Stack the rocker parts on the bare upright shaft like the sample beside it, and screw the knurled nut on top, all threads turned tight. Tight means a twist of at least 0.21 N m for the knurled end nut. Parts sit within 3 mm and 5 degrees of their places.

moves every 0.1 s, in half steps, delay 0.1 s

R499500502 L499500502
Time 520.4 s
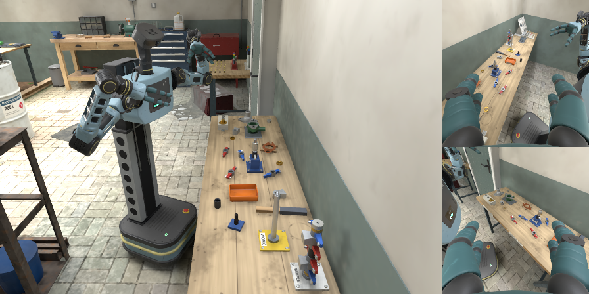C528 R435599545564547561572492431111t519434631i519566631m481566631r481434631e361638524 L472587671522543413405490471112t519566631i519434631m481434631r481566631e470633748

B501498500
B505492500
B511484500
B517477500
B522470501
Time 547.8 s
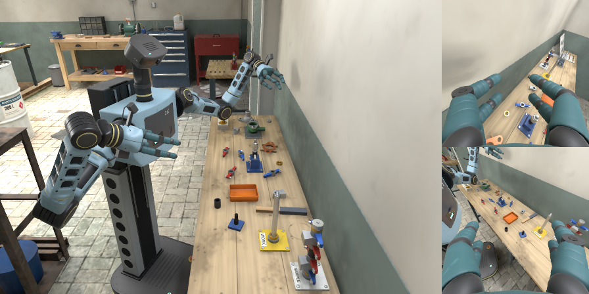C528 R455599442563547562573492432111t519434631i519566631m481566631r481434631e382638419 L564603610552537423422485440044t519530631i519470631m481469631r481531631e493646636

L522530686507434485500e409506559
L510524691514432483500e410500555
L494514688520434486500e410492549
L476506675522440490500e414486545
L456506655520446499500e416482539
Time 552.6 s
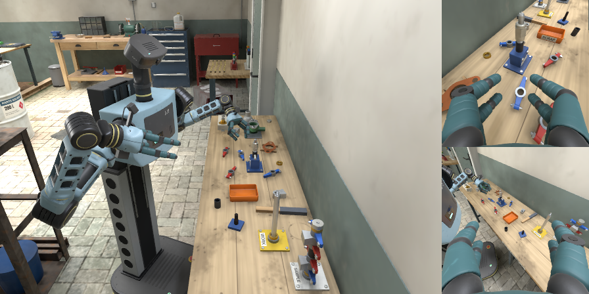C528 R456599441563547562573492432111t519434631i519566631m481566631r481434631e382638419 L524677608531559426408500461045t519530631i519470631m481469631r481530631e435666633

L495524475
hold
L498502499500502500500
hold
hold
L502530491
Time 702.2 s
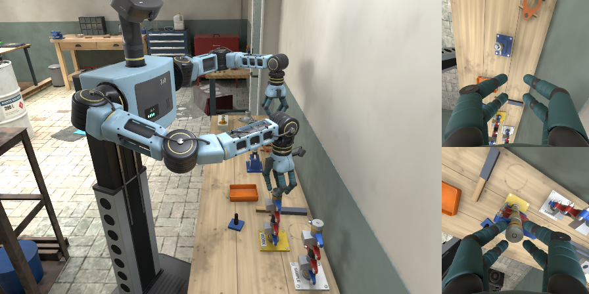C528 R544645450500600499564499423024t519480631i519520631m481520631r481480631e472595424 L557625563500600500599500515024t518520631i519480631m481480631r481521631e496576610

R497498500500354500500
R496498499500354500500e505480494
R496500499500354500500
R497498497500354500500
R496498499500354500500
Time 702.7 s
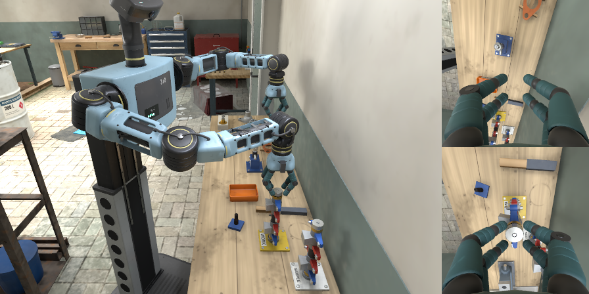C528 R544645450500600500598500518024t519480631i519520631m481520631r481480631e472592422 L557625563500600500599500515024t518520631i519480631m481480631r481521631e496576610

R496498499500354500500
R496498499500354500500
R496500499499354502500
R497498497499354502500
R497498500500354500500
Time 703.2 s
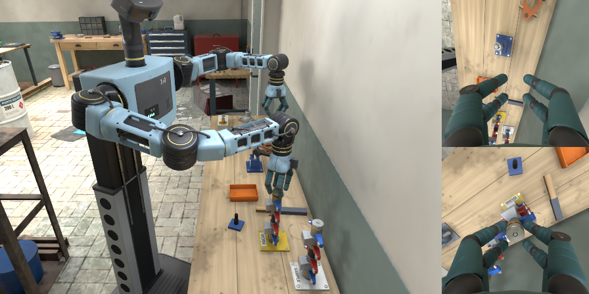C528 R544645450500600500533500594024t519480631i519520631m481520631r481480631e472591422 L557625563500600500599500515024t518520631i519480631m481480631r481521631e496576610

R497498500500354500500e504486501
R496498499500354500500
R497498497500354500500
R497498497500352500500
R497500497498352499500
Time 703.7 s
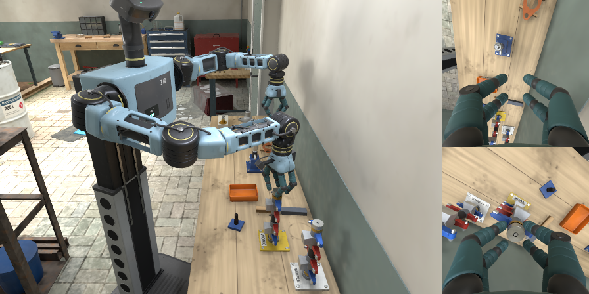C528 R544645450500600500442500581024t519480631i519520631m481520631r481480631e472589421 L557625563500600500599500515024t518520631i519480631m481480631r481521631e496576610

R496500499498354499500
R496498499500358500500t500505500i500495500m500495500r500505500e502488501
R496498499500378500500
R497498500500404500500i500495500m500495500r500505500
R497498500500440500500t500505500i500495500m500495500r500505500
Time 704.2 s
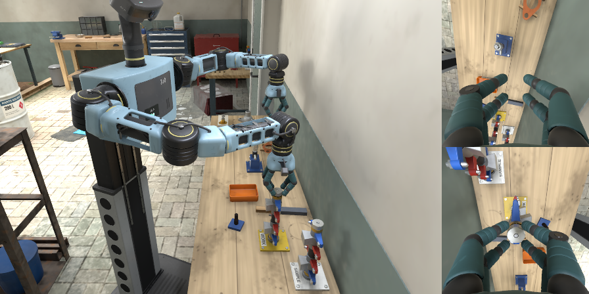C528 R544645450500600500401500490016t519484631i519516631m481516631r481484631e473587421 L557625563500600500599500515024t518520631i519480631m481480631r481521631e496576610

Rt500505500i500495500m500495500r500505500
Rt500505500i500495500m500495500r500505500
Rt500505500i500494500m500500499r500505500
Rt500505500i500494500r500500499
Rt500499500i500493499m500501499r500499499
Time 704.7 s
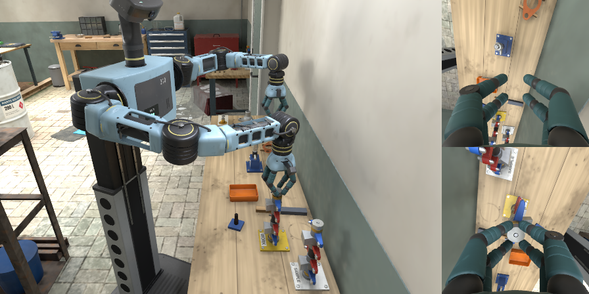C528 R544644450500600500403500477005t519490631i519512632m481514631r481488632e473587421 L557625563500600500599500515024t518520631i519480631m481480631r481521631e496576610

R496500499501516498500t500499500i500492499
R496500499501544498500t500504498i500493497m500495498r500507498
R497500500500580500500t500510496i500486493m500487495r500514495
R497500500500612500500t500514494i500481489m500481492r500521491
R497500500500632500500t500509496i500485492m500485494r500516493e500504506
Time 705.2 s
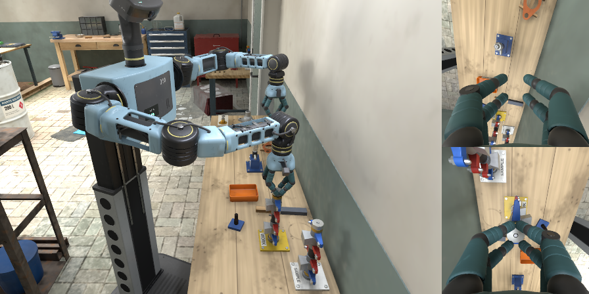C528 R544644450500600500401500515000t519495629i519506630m481510629r481493629e473588421 L557625563500600500599500515024t518520631i519480631m481480631r481521631e496576610

R497502500500642500500t500505498i500489495m500491497r500510496
R497502500500646500500t500506497i500488494m500490496r500511495
R497502500500646500500i500487493m500489495r500512494
R499502502501646498500t500507497i500486493m500487495r500513494e503506505
R500502500501648498500t500508496i500484492m500486494r500515493
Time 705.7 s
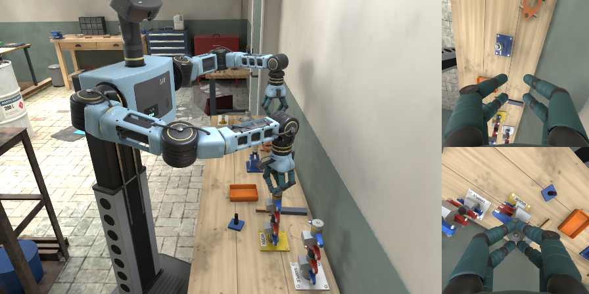C528 R544644450500600500463500593000t519495629i519506630m481510629r481493630e472589421 L556625563500600500599500515024t518520631i519480631m481480631r481521631e496576610

R500502500501648498500t500509496i500483491m500485493r500516492
R500502500500648500500
R501502498500646500500
R501502498501646498500
R501502498501646498500e500506506
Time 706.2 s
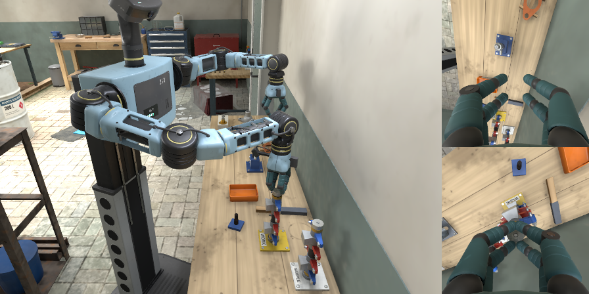C528 R543644450500600499554501584000t519495629i519506630m481509629r481493630e472591422 L556625563500600500599500515024t518520631i519480631m481480631r481521631e496576610

R501502498501648498500
R500502497501648498500
R500502497501648498500
R500502497501648498500
R500502497501646498500e500508506
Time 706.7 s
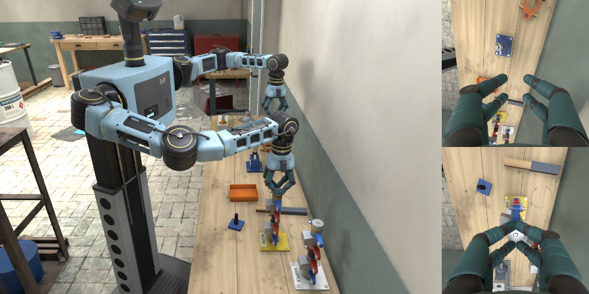C528 R544644451500600499599500483000t519495629i519506630m481509629r481492630e472594423 L557625563500600500599500515024t518520631i519480631m481480631r481521631e496576610

R500502497501646498500
R500502497501646498500
R498502496501648498500
R498504496501648498500
R498504496500648500500
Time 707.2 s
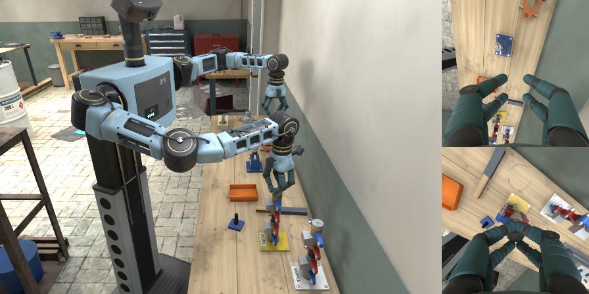C528 R544644450500600500534500406000t519495629i519506630m481509629r481493630e472596424 L557625563500600500599500515024t518520631i519480631m481480631r481521631e496576610

R498504496500648500500e499510510
R498504496500634500500t500507496i500486492m500488494r500514493
R497502497498612499500t500498499i500497497m500497498r500504497
R497502497498578499500t500488501i500509500m500507501r500492500
R497502497498544499500t500485502i500514501m500511502r500487502
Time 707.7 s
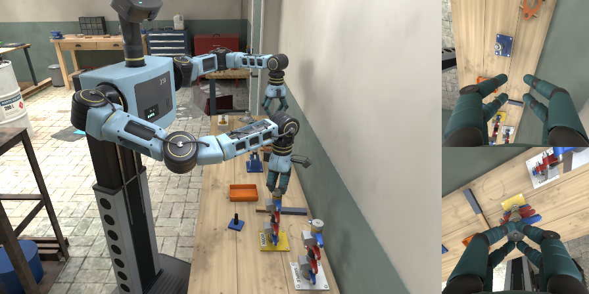C528 R544645450500600500448500414000t519492629i519507629m481510629r481492629e471598426 L557625563500600500599500515024t518520631i519480631m481480631r481521631e496576610

R497502497i500516502m500512502r500486502
Rm500512502r500487502
R496500499500502500500i500505501m500507501r500495501
Ri500501500m500501500r500499500
Ri500499500r500502500
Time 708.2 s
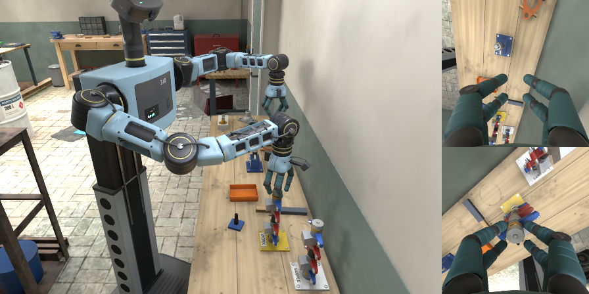C528 R544645450500600500441500419025t519480631i519521631m481522631r481478631e471599426 L557625563500600500599500515024t518520631i519480631m481480631r481521631e496576610

hold
Rm500498500
R498498499500484500500
R498498499500454500500
R497498500500418500500
R496500499500388500500
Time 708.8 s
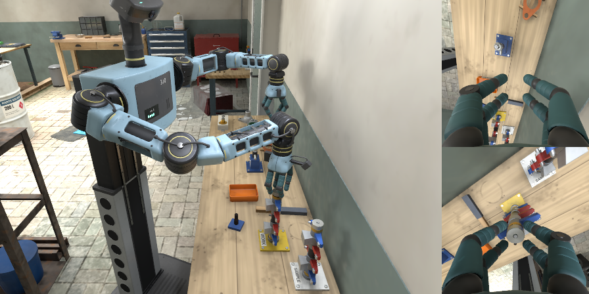C528 R544645450500600500460500408024t519480631i519520631m481520631r481480631e471598426 L557625563500600500599500515024t518520631i519480631m481480631r481521631e496576610

R496500499500368500500
R497498497500358500500e502482491
R497498497500354500500
R496498499500354500500
R496498499500354500500
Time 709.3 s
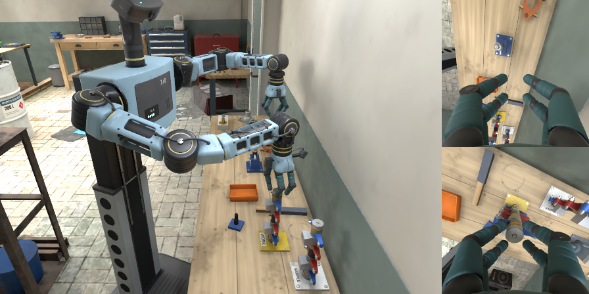C528 R544645450500600499555499417024t519480631i519520631m481520631r481480631e472595424 L557625563500600500599500515024t518520631i519480631m481480631r481521631e496576610

R496498499500354500500
R496498499500354500500
R496498499502354501500e504482498
R497498500500354500500
R498498499500354500500
